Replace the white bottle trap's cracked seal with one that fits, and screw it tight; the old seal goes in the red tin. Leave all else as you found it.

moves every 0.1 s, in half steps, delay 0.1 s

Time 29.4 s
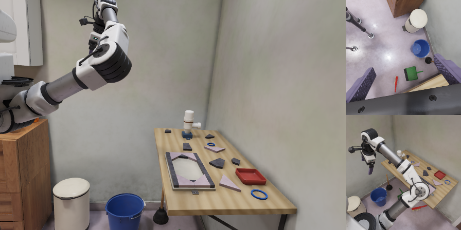C513 R415505493474593526504474597110e454500407

hold
hold
hold
hold
B502501500
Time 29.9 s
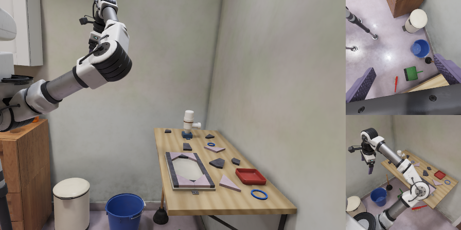C513 R415504493474593526504474597110e455499407

B506505498
B513511496
B521518494
B528523493
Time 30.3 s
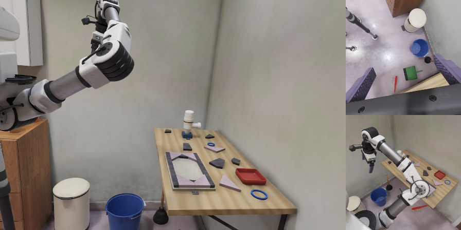C513 R417504496475593526505474597110e456499409

B534528491
B539533490
B544537488
B548540488
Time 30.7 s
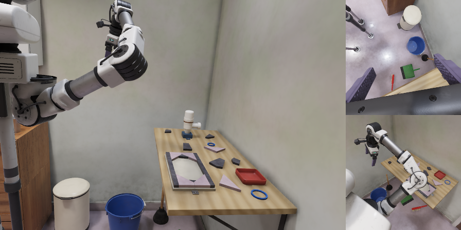C513 R428504511475593527507474596110e464499421

B551541487
B553543486
B553543485
B553543486
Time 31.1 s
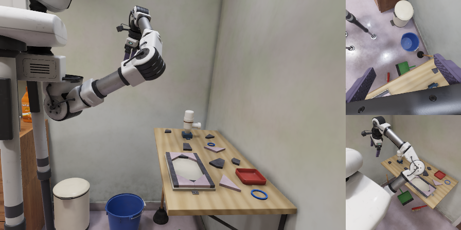C513 R446504531476593528511474596110e478499439

B551542487
B549540487
B545537488
B541534489
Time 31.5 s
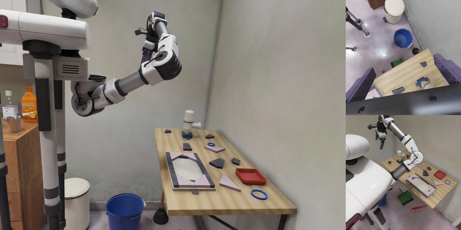C513 R464504550477593528515475596110e492499457

B535530491
B529525492
B523519494
B516513496
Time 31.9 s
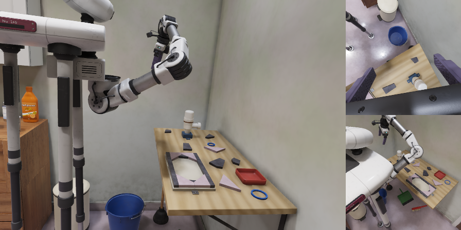C513 R476504563478593529517475595110e503499470

B509507498
hold
hold
hold
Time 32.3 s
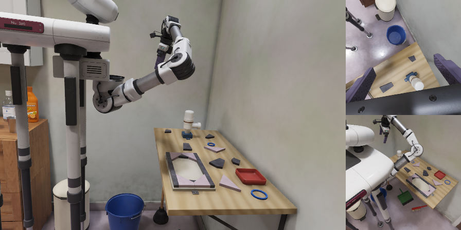C513 R479504565478593529518475595110e506499474

hold
hold
R509506504496508495500
R520514505495516489500e499496504
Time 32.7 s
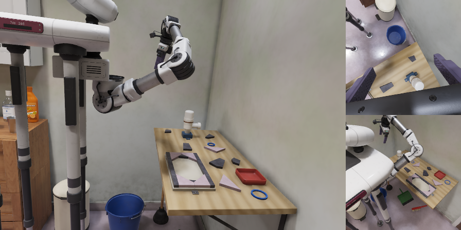C513 R479504565479593529518475595110e506499474

R529520506492524486500e503500510
R536524508491530484500e496492507
R540524509490532480500e489482505
R540524507490532480500e496490514
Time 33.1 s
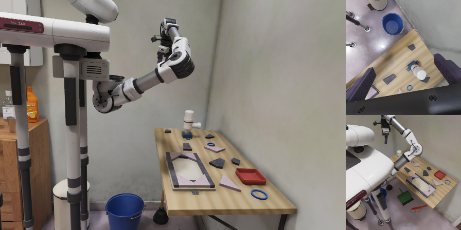C513 R486509567494596526533478592110e506498475

R538524508490532480500e496488516
R538526510488532481500e500492521
R538524508488532481500e501492527
R538524508490532480500e496488522
